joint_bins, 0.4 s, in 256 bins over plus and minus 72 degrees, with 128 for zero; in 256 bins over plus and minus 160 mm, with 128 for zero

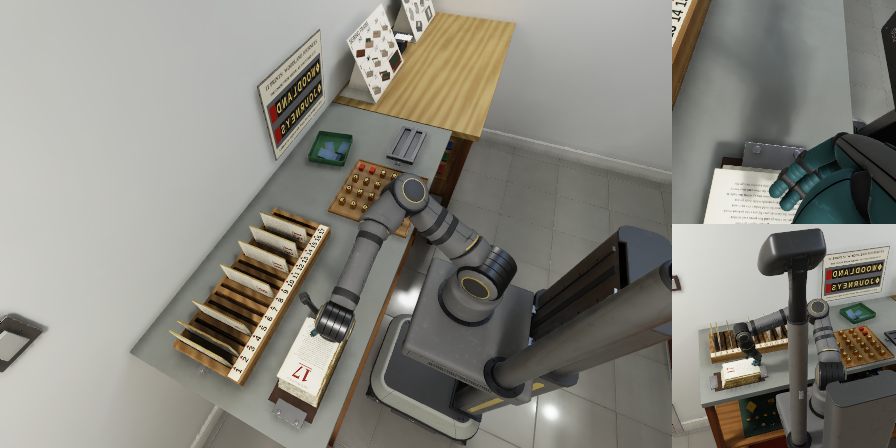R joints 17 61 88 111 108 -88 39, 378 253 89, 50 33 -80, -39 -73 -56, 22, tips 13 22 104, 18 57 105, 4 57 106. Torso joints 574. Base. Camera 206 451 887, 28 -52 -81, -90 -43 -4

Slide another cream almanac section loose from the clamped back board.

99 143 118 69 130 112 79 70 128 128 128 128 128 128 128 128 128 127 128 128 128
